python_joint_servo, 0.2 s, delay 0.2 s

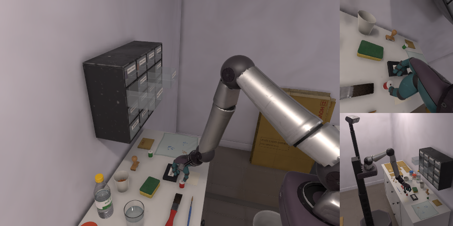R joints 37 66 2 102 2 -25 -4, 482 -281 80, 0 0 -100, 82 -57 0, 40, tips 15 19 124, 24 74 125, 6 74 125, -10 40 66, -21 39 60. Torso joints 935. Camera 361 431 818, 22 -85 -49, -97 -26 2
arm.servo_j([0.650, 1.159, 0.036, 1.778, 0.034, -0.441, -0.070])
arm.gripper.move(0.040)
arm.move_thumb(0.015, 0.019, 0.124)
arm.move_index(0.024, 0.074, 0.125)
arm.move_middle(0.006, 0.074, 0.125)
arm.move_ring(-0.010, 0.040, 0.066)
arm.move_little(-0.021, 0.039, 0.060)
torso.move(0.935)

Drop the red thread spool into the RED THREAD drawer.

arm.servo_j([0.675, 1.264, 0.041, 1.725, 0.002, -0.491, -0.066])
arm.move_ring(-0.010, 0.041, 0.066)
